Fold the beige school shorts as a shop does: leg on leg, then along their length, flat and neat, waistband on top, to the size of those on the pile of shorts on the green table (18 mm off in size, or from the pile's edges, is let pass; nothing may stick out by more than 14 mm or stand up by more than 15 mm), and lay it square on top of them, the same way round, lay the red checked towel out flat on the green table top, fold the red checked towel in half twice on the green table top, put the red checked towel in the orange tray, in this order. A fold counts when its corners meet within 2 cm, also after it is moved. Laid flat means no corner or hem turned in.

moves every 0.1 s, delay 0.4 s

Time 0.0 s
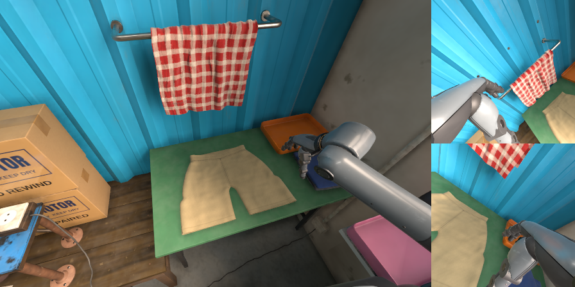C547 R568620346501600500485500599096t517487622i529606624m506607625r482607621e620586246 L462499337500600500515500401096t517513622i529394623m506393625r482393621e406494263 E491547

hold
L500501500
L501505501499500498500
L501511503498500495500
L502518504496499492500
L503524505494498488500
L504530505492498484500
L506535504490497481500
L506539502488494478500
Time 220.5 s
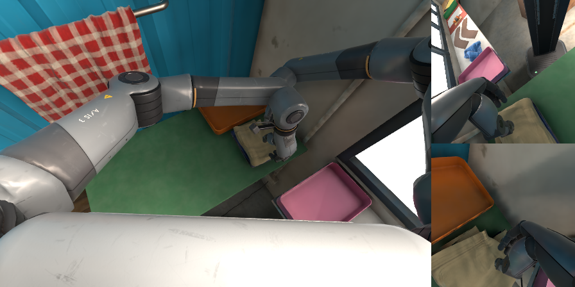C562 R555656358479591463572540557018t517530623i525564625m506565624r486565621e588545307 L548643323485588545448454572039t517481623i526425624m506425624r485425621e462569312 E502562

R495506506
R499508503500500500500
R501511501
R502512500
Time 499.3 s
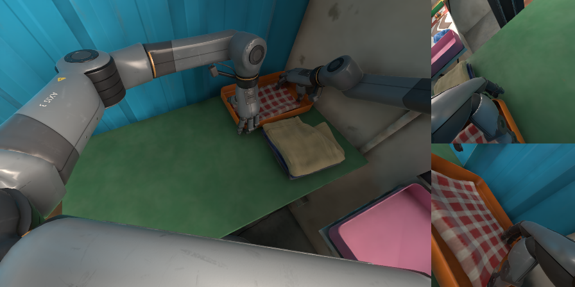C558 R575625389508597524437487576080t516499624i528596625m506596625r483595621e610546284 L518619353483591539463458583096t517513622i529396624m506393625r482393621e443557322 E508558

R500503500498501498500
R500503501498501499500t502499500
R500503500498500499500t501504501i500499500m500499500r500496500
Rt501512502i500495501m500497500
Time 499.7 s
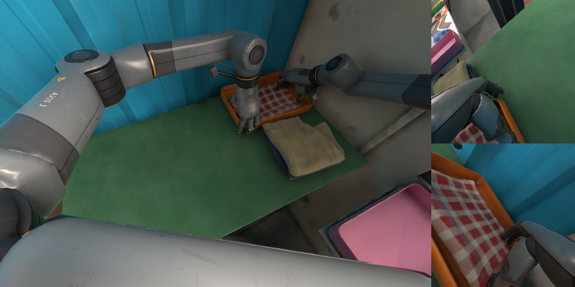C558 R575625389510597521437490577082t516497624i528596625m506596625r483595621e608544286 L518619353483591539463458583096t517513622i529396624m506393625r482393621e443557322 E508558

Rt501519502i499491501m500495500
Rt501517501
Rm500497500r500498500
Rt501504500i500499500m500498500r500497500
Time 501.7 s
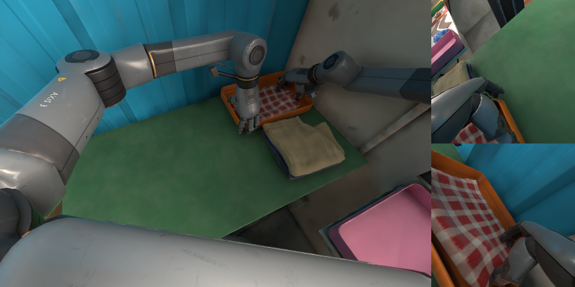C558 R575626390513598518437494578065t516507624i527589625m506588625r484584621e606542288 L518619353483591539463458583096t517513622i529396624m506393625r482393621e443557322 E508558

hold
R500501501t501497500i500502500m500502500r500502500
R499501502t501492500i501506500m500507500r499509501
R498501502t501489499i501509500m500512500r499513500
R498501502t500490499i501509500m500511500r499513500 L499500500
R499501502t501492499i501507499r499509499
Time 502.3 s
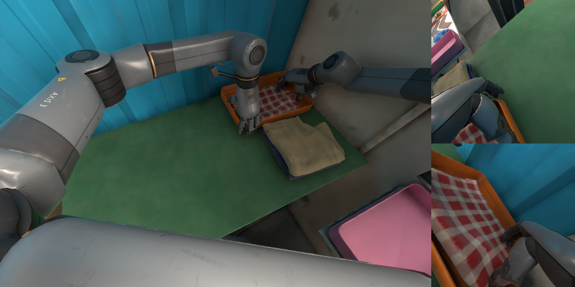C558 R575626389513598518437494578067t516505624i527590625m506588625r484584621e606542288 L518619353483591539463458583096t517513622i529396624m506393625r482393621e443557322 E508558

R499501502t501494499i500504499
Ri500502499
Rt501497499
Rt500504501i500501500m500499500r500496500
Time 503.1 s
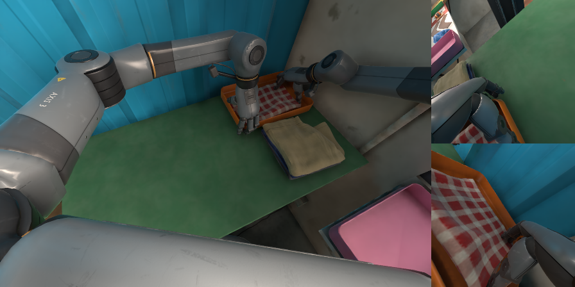C558 R574626391513598518437494578094t517490623i528599626m506601625r483601621e605543289 L518619353483591539463458583096t517513622i529396624m506393625r482393621e443557322 E508558

R500502500i500501499
hold
Rt501500500
hold
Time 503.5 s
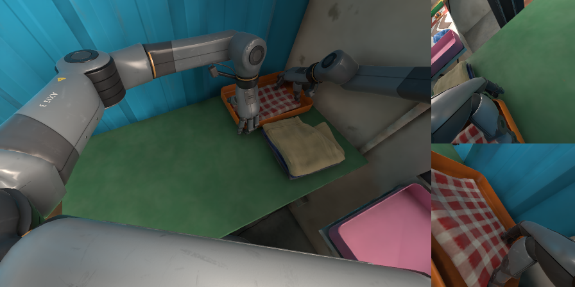C558 R574626391513598518437494578083t516498625i528596626m506598625r483595621e605542289 L518619353483591539463458583096t517513622i529396624m506393625r482393621e443557322 E508558

Rt501499500
Ri500504499m500501500
R500501500t501498500
R501500500
R500498500i500503499
R500496500
R500493500t500499500i500503499
R500491500 L500499500
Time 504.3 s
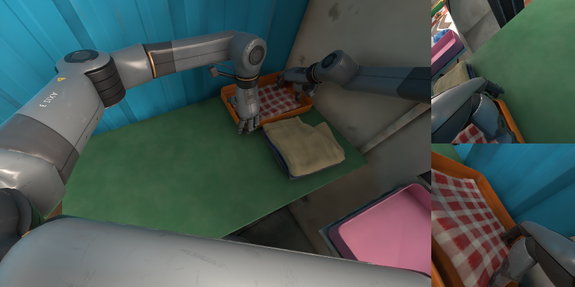C558 R574626391513598518438494578085t516496624i528596626m506599625r483595621e605542289 L518619353483591539463458583096t517513622i529396624m506393625r482393621e443557322 E508558

R500491499t500498499i501505498m500503499r499507500
R499491498m500503500
R499489497499501499500m500502500
R499488496t500499500r500501500
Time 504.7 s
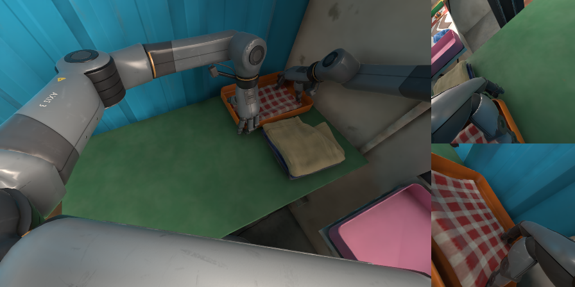C558 R574624390513598518437494578086t517494624i528596627m506599625r483595621e605541288 L518619353483591539463458583096t517513622i529396624m506393625r482393621e443557321 E508558

R499487496499500499500
R499486496498500499500
R499485496498500499500
R499486496
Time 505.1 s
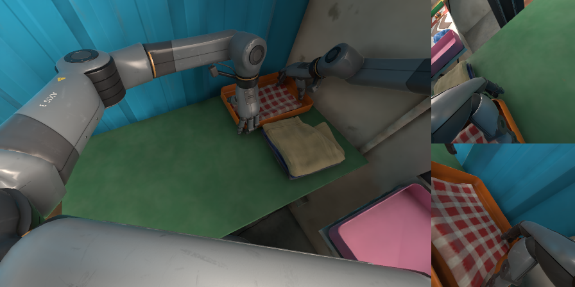C558 R574620390513598517438495578090t517493623i528596626m506602625r483601621e605537288 L518619353483591539463458583096t517513622i529396624m506393625r482393621e443557322 E508558

R499486496499501499500
R499488496498501498500
R499489497 L500500500
R499492498
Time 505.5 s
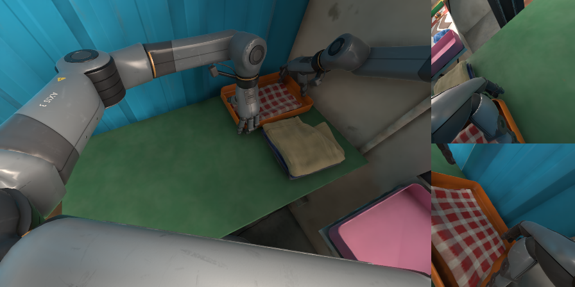C558 R573614388515598515438497578090t517492623i528596626m506602625r483601621e605531287 L518619353483591539463458583096t517513622i529396624m506393625r482393621e443557322 E508558

R499495499
hold
hold
hold
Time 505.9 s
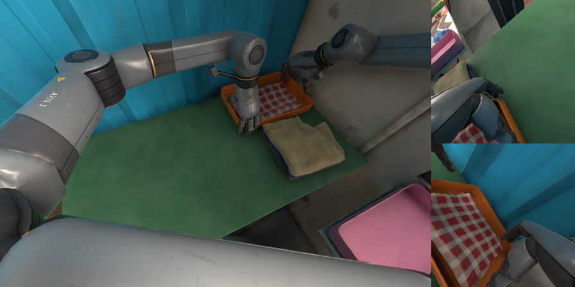C558 R573609386516598513439500579090t517492623i528597626m506602625r483601621e605526286 L518619353483591539463458583096t517513622i529396624m506393625r482393621e443557322 E508558

hold
Re505509499
Re509516497
R500500500500500500500e509519497
Re507518498
Re507518497
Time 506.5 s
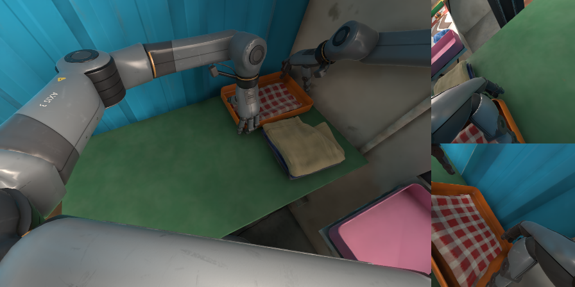C558 R573607386516598513439500579090t517492623i528597626m506602625r483601621e605525286 L518619353483591539463458583096t517513622i529396624m506393625r482393621e443557322 E508558

Re507519496
Re506522497
Re505522497
R499500500e504520497
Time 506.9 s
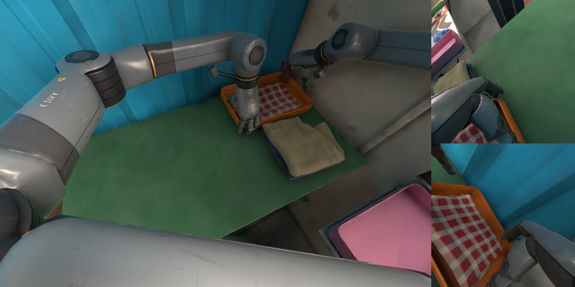C558 R573608386517598513439500579090t517492623i528597626m506602625r483601621e608532284 L518620353483591539463458583096t517513622i529396624m506393625r482393621e443557322 E508558

Re502522498 Le500500500
R499499501e501524498
Re500525498
Re500524496
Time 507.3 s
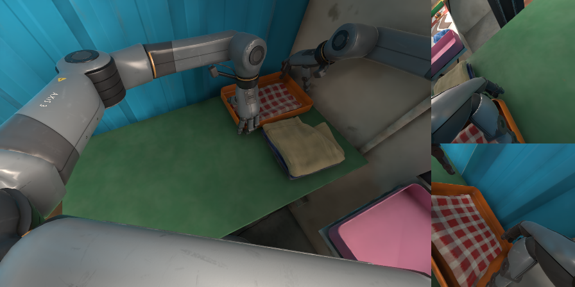C558 R573608386517598513439500579090t517492623i528597626m506602625r483601621e611541282 L518619353483591539463458583096t517513622i529396624m506393625r482393621e443557322 E508558

Re498524498
R498499500e496526498
R499499500e495525498
Re493525499
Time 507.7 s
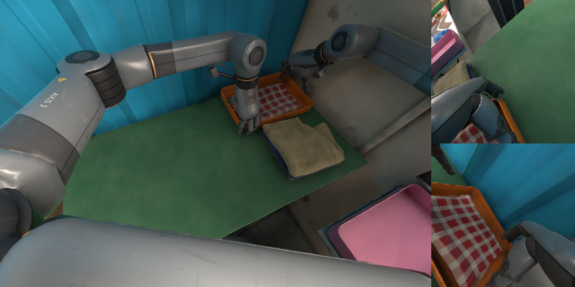C558 R573608386517598513439500579090t517492623i528597626m506602625r483601621e612552281 L518620353483591539463458583096t517513622i529396624m506393625r482393621e443558322 E508558

Re491526499
Re489526500
R499499500e487526500
Re485526500
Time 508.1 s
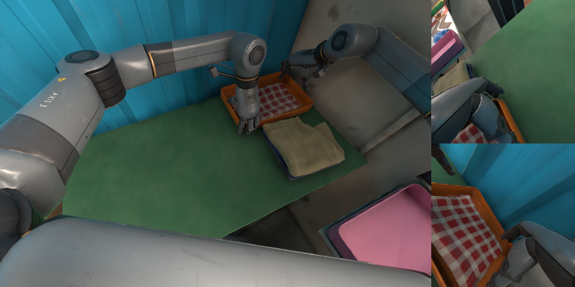C558 R573608386517598513439500579090t517492623i528597626m506602625r483601621e610563280 L518619353483591539463458583096t517513622i529396624m506393625r482393621e443557322 E508558

R499499501e482525501
R500499501501500500500e481524501
R499498500t500497499i501507498m500503500r500503500e481521501 L500500499
R498495496t500495498i501510497m500506500r500505500e489512500 L499497494
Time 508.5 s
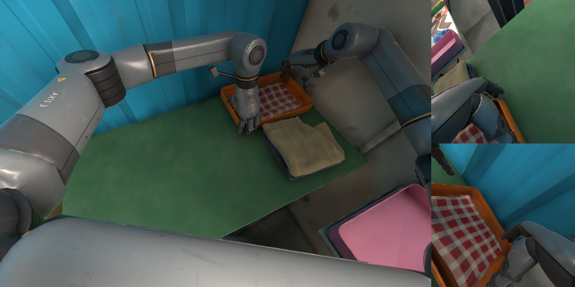C558 R573608386516598512439500579090t517492623i528597626m506602625r483601621e605574280 L518619353483591539463458583096t517513622i529396624m506393625r482393621e443557322 E508558

R496491493m500505500r500505500e498504498 L497493489
R494487491500501500500 L495488488
R493486489 L493485489
R492486488499501500500 L492482491
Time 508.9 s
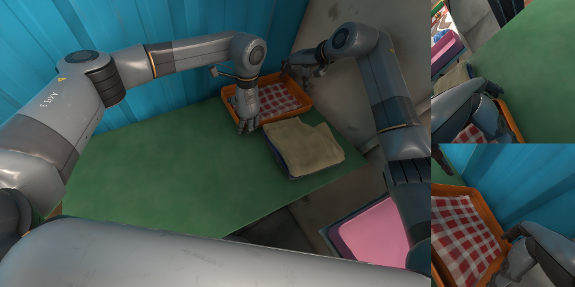C558 R573608386516598513439499579092t517492623i528598626m506602625r482602621e597585280 L518619353483591539463458583096t517513622i529396624m506393625r482393621e443557322 E508558

R492486488499502501500 L491479491
R491487486 L490477490
R490489484499502501500 L489478489
R489490483500503502500 L487482488500500501500
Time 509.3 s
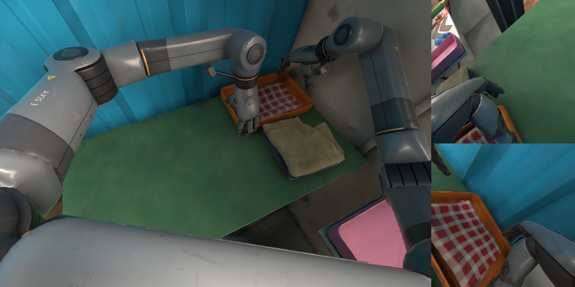C558 R571603382516598513439499580096t516488622i529606623m506607625r482607621e598586279 L516615348483591539463458583096t517513622i529396624m506393625r482393621e439555322 E508558

R488490483500503503500 L486486486501500501500
R488491482500503503500 L485488484502501501500
R487491482501504503500e498510493 L484488483502501501500
R487491480501505503500e496512493 L483489483502500501500
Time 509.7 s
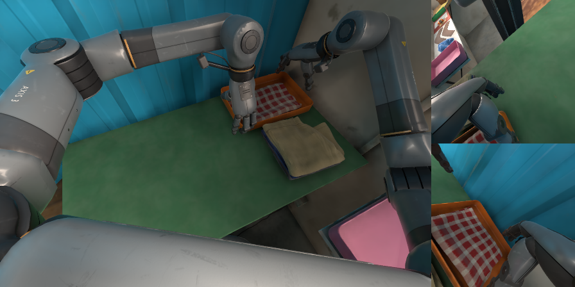C558 R567597376515598512442500581096t516487622i529606623m506607625r482607621e600586277 L512605344483591539463458583096t517513622i529396624m506393625r482393621e433551321 E508558

R486491480500504503500 L482490482502500502500
R486492480500504503500 L480490481502500502500
R485493479500504503500 L480490480502501501500
R484494478500504503500e497509493 L480492479502501501500
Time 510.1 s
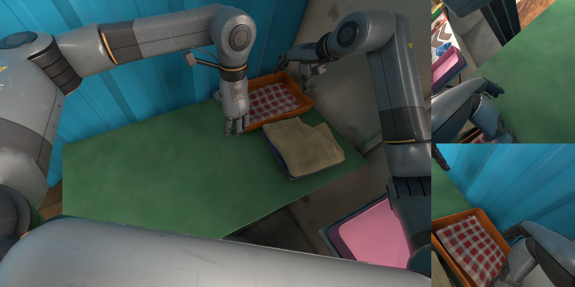C558 R561593368512599512446496584096t516487622i529606623m506607625r482607621e600589274 L505599337483589542464455582096t517513622i529396624m506393625r482393621e425548319 E508558

R484493479501504503500e484518495 L479493479502500501500
R485494480501504503500e472525496 L478493479502500501500
R484495480500504503500e467525496 L478494479502500502500
R484496480500503502500e468522495 L479495479502501502500
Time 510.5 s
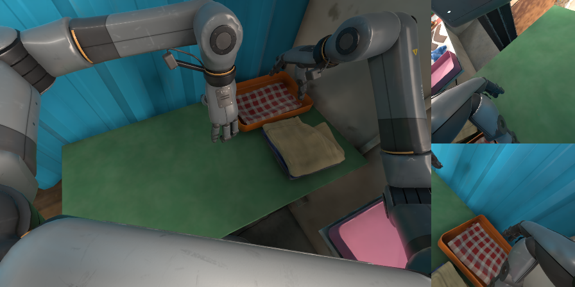C558 R555590359508599512452493588096t516487622i529606623m506607625r482607621e600593270 L497595329482587545466451580096t517513622i529396624m506393625r482393621e416545315 E508558

R486496480501503502500e470519495 L479496479502501501500
R487497481501503502500e472517494 L480497479502500501500
R486498481500503502500e473514493 L481498480
R487500483499503503500e474512493 L482499483501500501500
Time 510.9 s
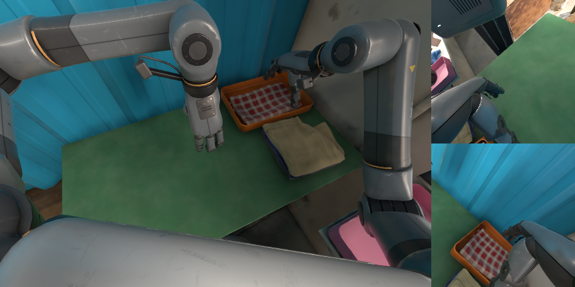C558 R547587350504599513458490590096t516487622i529606623m506607625r482607621e590602268 L487592320480585549467448579096t517513622i529396624m506393625r482393621e407542310 E508558

R504502505500499500500e505498502 L505501505500500500500 B500500500
R508505507499499500500e506498502 B500500500
hold
hold
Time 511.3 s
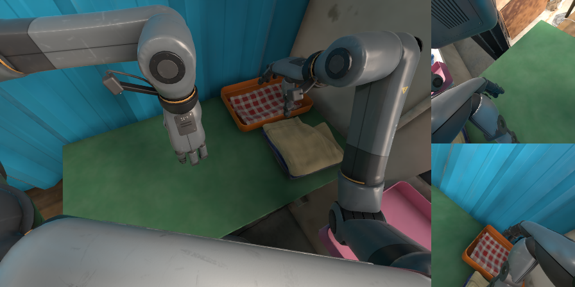C558 R542586342502599515463487592096t516487621i529606623m506607625r482607621e578610266 L478590311480583552468445577096t517513622i529396624m506393625r482393621e399539303 E508558

R505503503499499500500e506499502
R501499501500500500500e500499502 B500500500
R500495501e495499503
R500494501
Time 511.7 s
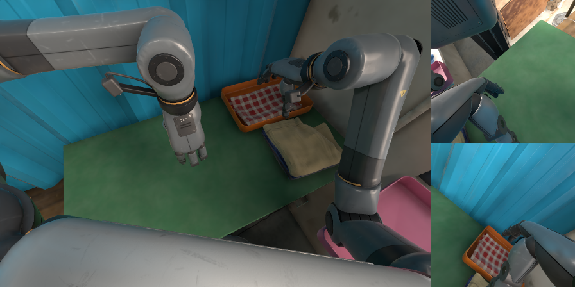C558 R541586342502599516463486592096t516487621i529606623m506607625r482607621e578610265 L479591311480583552468445577096t517513622i529396624m506393625r482393621e400539304 E508558

R500493501
hold
hold
hold
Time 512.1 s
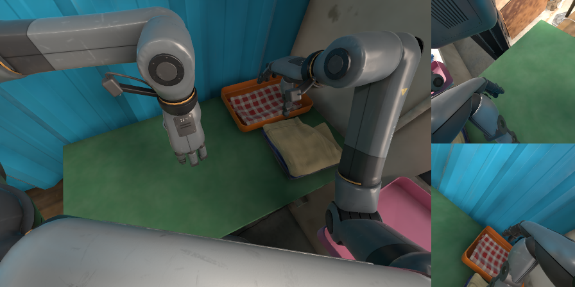C558 R541584342502599516463486592096t516487621i529606623m506607625r482607621e578609266 L479591311480583552468445577096t517513622i529396624m506393625r482393621e400539304 E508558

hold
R501500500
hold
hold
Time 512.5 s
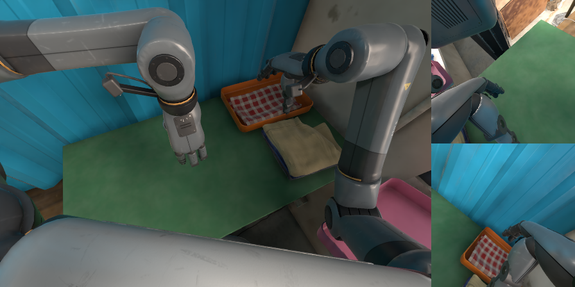C558 R541582343502599516463486592096t516487621i529606623m506607625r482607621e577608268 L479591311480583552468445577096t517513622i529396624m506393625r482393621e400539303 E508558

hold
hold
hold
hold
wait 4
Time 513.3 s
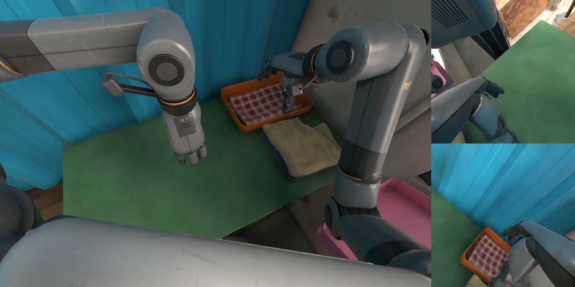C558 R541582343502599516463486592096t516487621i529606623m506607625r482607621e577608268 L479591311480583552468445577096t517513622i529396624m506393625r482393621e400539304 E508558

hold
hold
hold
hold
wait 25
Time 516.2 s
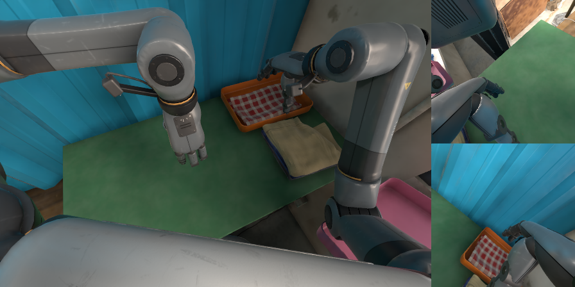C558 R541582343502599516463486592096t516487621i529606623m506607625r482607621e577608268 L479591311480583552468445577096t517513622i529396624m506393625r482393621e400539304 E508558

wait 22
R501499500 L501498500
R501497500e500496499 L501495500e501496501
R501496500e500495498 L501495501e501495501
hold
R500500500
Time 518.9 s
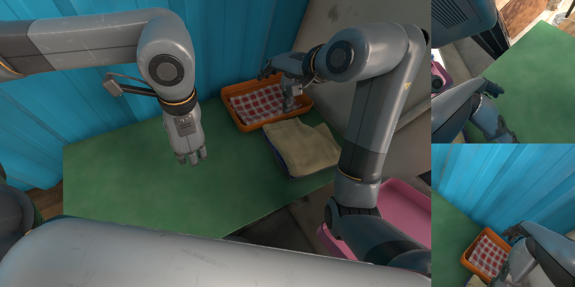C558 R541582343502599516463486592096t516487621i529606623m506607625r482607621e577608268 L479591311480583552468445577096t517513622i529396624m506393625r482393621e400539304 E508558

hold
hold
hold
hold
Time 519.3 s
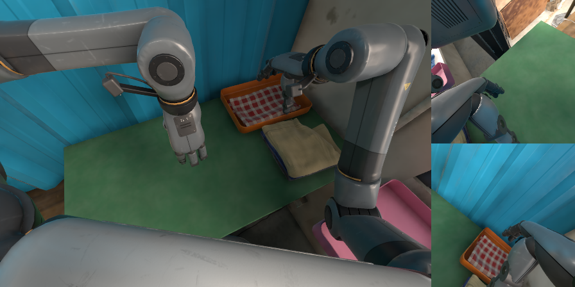C558 R541583342502599516463486592096t516487621i529606623m506607625r482607621e577608268 L479591311480583552468445577096t517513622i529396624m506393625r482393621e399540304 E508558

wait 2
R500498500 L500499500
R500495500e500496500 L500495500e501495500
R500494500e500494499 L500493500e501492500
Re500496498
hold
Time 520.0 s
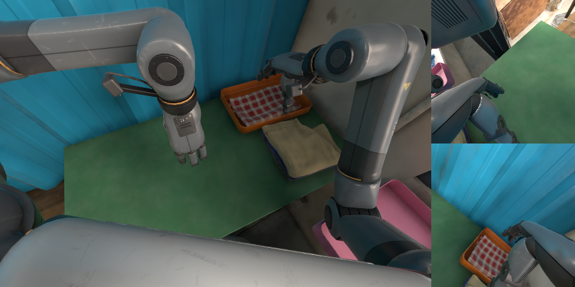C558 R541583342502599516463486592096t516487621i529606623m506607625r482607621e577608268 L479591311480583552468445577096t517513622i529396624m506393625r482393621e399540303 E508558

R500500500
hold
hold
hold
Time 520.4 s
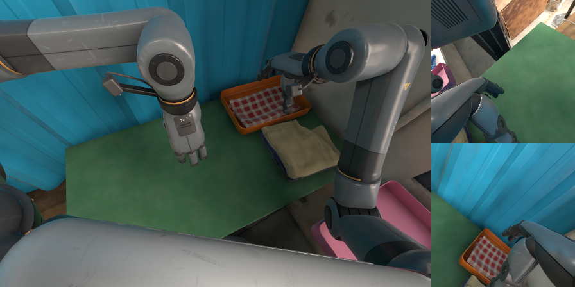C558 R541583343502599516463486592096t516487621i529606623m506607625r482607621e577608268 L479591311480583552468445577096t517513622i529396624m506393625r482393621e399539304 E508558

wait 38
R497499500501498499500
R491496500503494497500e506496504
R482493500504488495500e512490509
R472492500505482493500e517484513
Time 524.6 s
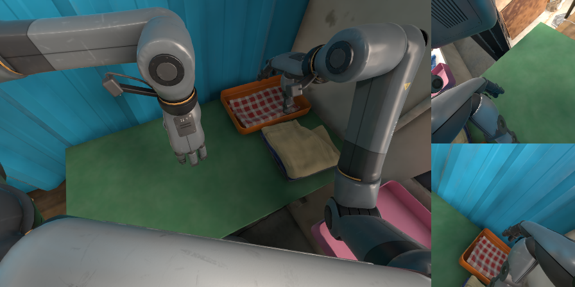C558 R541583343502599516463486592096t516487621i529606623m506607625r482607621e577608268 L479591311480583552468445577096t517513622i529396624m506393625r482393621e399539303 E508558

R465493498506477491500e521479516
R462496494506473489500e525473519
R463501490505470488500e529467519
R467507487503470488500e531460517
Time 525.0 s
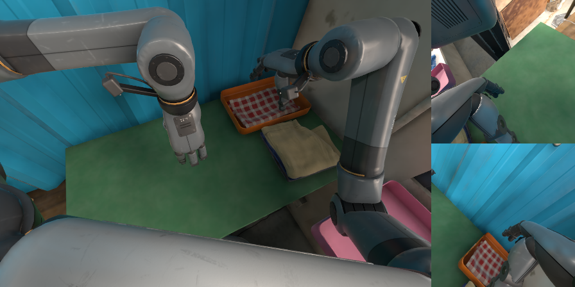C558 R535580343505598521450485585096t516487621i529606623m506607625r482607621e579606270 L479591311480583552468445577096t517513622i529396624m506393625r482393621e399539303 E508558

R475514485499471488500e532454515
R486519486495474489500e533450511
R499520490493479491500e531446506
R512518496491486494500e529444500
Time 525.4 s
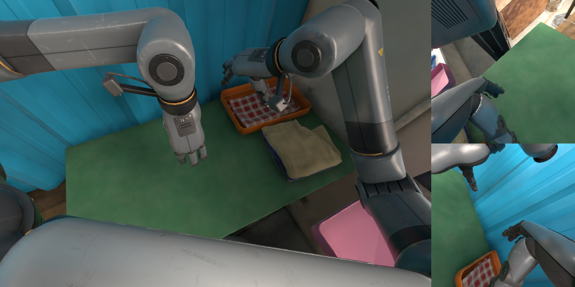C558 R519579340511594532418491556096t516487621i529607623m506607625r482607621e590594278 L479591311480583552468445577096t517513622i529396624m506393625r482393621e399539303 E508558

R522514501490492497500e528444493
R531507508491498499500e524446488
R537500514492504502500e522450482
R539495518494508504500e518456479 Le500499500
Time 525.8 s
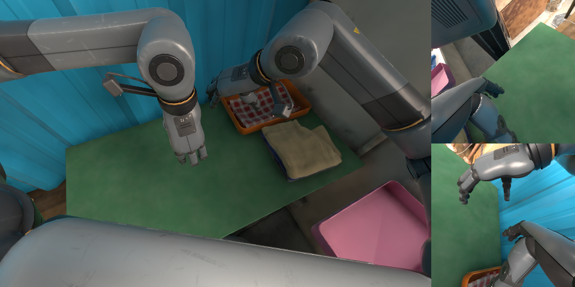C558 R515587335516594530403508524096t517487622i529607623m506607625r482607621e604572283 L479591311480583552468445577096t517513622i529396624m506393625r482393621e399539303 E508558

R539490520497511505500e514461478
R538486520499512506500e512468477
R535485518500511506500e509476479
R529487515501510505500e507484483
